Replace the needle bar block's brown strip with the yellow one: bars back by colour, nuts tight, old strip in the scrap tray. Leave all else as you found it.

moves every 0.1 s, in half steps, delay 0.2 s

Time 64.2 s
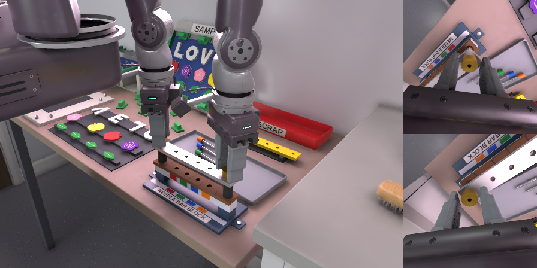C529 R517590374500600500481500598036e509463371 L481590403500600500528500596036e456468408

R498500501500618500500 L498500501502620499500
R498500501500618500500 L498500501502618499500
R496498499500616500500 L498500501502618499500
R497498499500592500500 L496500499500594500500
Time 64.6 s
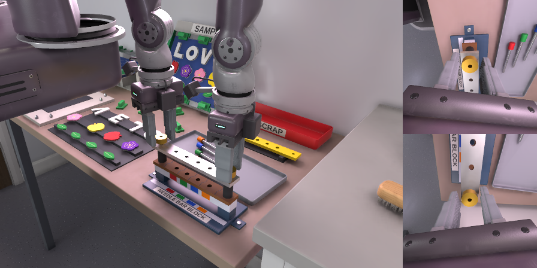C529 R517590374500600500564500577036e509463371 L481590403500600500592500539036e456468408

R498498501500544500500 L496498499500546500500
R498498501500510500464 L498498501500512500464
hold
L496498501500498500500
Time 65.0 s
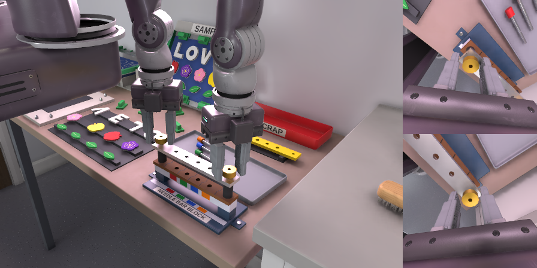C529 R517590374500600500594500534036e509463371 L481590403500600500599500487036e456468408

hold
R497498499499472498500 L496498501500472500500
R497498499499426498500 L496498501500426500500
R497498499500394500500 L496498501500392500500
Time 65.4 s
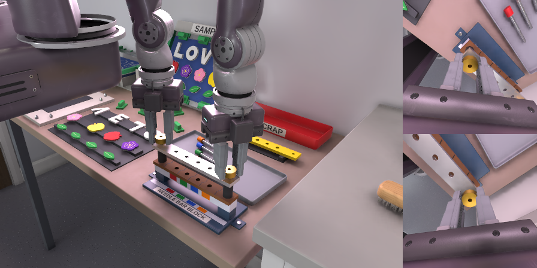C529 R517590374499600500594500534024e509463371 L481590403500600500599500487025e456468408

R497498499500382500500 L496498501500380500500
R498498501500380500500 L496498501498380501500
R498498501502380499500 L496498501498380501500
R498498501502380499500 L496498501498380501500
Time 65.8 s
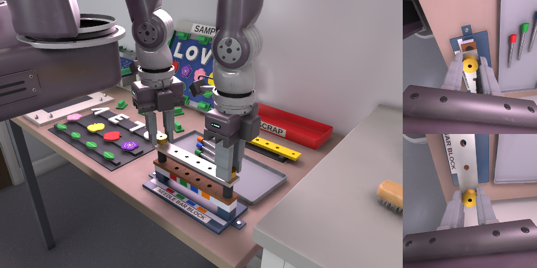C529 R517590374500600500551500586024e509463371 L481590403500600500585500553025e456468408

R498498501500382500500 L496498501498380501500
R498498501500382500500e502500499 L496498501498380501500
R498498501502384499500 L496498501498380501500
R498498501501382502500 L496498501498380501500
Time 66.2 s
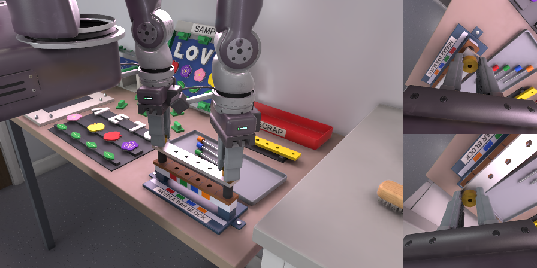C529 R517590373500600500464500593024e510463372 L481590403500600500512500599025e456468408

R498498501500382500500 L496498501497380499500
R499498503502382499500 L496498501497380499500
R497498503500384500500 L496498501498382501500
R497498503502384499500 L496498501498382501500
